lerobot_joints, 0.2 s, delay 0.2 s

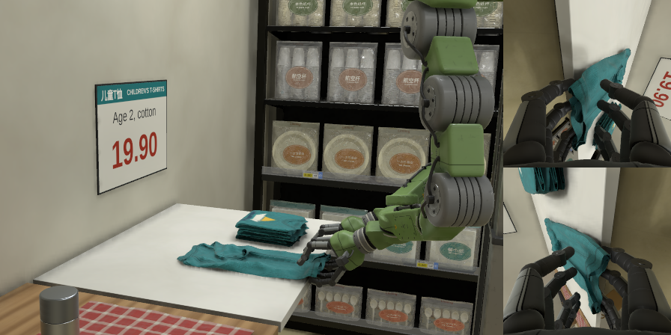R joints -62 -44 18 96 105 57 76, 338 -60 28, 81 13 -58, -58 0 -81, 35, tips 19 -26 146, 18 25 146, -18 25 146, -18 -25 146. L joints -65 -38 11 99 104 62 75, 337 48 28, 81 -12 -58, 58 1 81, 35, tips 19 26 146, 18 -25 146, -18 -24 146, -18 24 146. Torso joints 834. Base. Camera 55 1399 544, 30 -93 -19, -95 -32 3
{"right_j1.pos": -62.3, "right_j2.pos": -43.6, "right_j3.pos": 17.9, "right_j4.pos": 95.8, "right_j5.pos": 104.7, "right_j6.pos": 57.1, "right_j7.pos": 76.4, "right_grip.pos": 27, "right_thumb_x.pos": 18.6, "right_thumb_y.pos": -25.7, "right_thumb_z.pos": 146.3, "right_index_x.pos": 18.4, "right_index_y.pos": 24.8, "right_index_z.pos": 146.2, "right_middle_x.pos": -18.4, "right_middle_y.pos": 24.6, "right_middle_z.pos": 145.9, "right_ring_x.pos": -18.4, "right_ring_y.pos": -24.5, "right_ring_z.pos": 145.9, "left_j1.pos": -65.4, "left_j2.pos": -38.4, "left_j3.pos": 11.5, "left_j4.pos": 98.9, "left_j5.pos": 104.4, "left_j6.pos": 62.0, "left_j7.pos": 75.1, "left_grip.pos": 28, "left_thumb_x.pos": 18.5, "left_thumb_y.pos": 26.4, "left_thumb_z.pos": 145.9, "left_index_x.pos": 18.4, "left_index_y.pos": -24.5, "left_index_z.pos": 145.6, "left_middle_x.pos": -18.4, "left_middle_y.pos": -24.3, "left_middle_z.pos": 145.8, "left_ring_x.pos": -18.4, "left_ring_y.pos": 24.4, "left_ring_z.pos": 145.6, "t1.pos": 834.2, "forward.pos": 0.0, "left.pos": 0.0, "turn_left.pos": 0.0}

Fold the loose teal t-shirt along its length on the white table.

{"right_j1.pos": -63.7, "right_j2.pos": -43.4, "right_j3.pos": 17.6, "right_j4.pos": 95.4, "right_j5.pos": 103.9, "right_j6.pos": 58.3, "right_j7.pos": 77.5, "right_grip.pos": 17, "right_thumb_x.pos": 18.5, "right_thumb_y.pos": -20.6, "right_thumb_z.pos": 145.7, "right_index_x.pos": 18.4, "right_index_y.pos": 17.7, "right_index_z.pos": 145.1, "right_middle_x.pos": -18.4, "right_middle_y.pos": 18.0, "right_middle_z.pos": 145.0, "right_ring_x.pos": -18.4, "right_ring_y.pos": -17.9, "right_ring_z.pos": 145.0, "left_j1.pos": -66.4, "left_j2.pos": -38.2, "left_j3.pos": 11.2, "left_j4.pos": 98.5, "left_j5.pos": 103.9, "left_j6.pos": 62.7, "left_j7.pos": 75.9, "left_grip.pos": 21, "left_thumb_x.pos": 18.5, "left_thumb_y.pos": 21.2, "left_thumb_z.pos": 146.8, "left_index_x.pos": 18.4, "left_index_y.pos": -20.2, "left_index_z.pos": 146.8, "left_middle_x.pos": -18.4, "left_middle_y.pos": -20.5, "left_middle_z.pos": 146.9, "left_ring_x.pos": -18.4, "left_ring_y.pos": 20.1, "left_ring_z.pos": 146.8, "t1.pos": 834.2, "forward.pos": 0.0, "left.pos": 0.0, "turn_left.pos": 0.0}
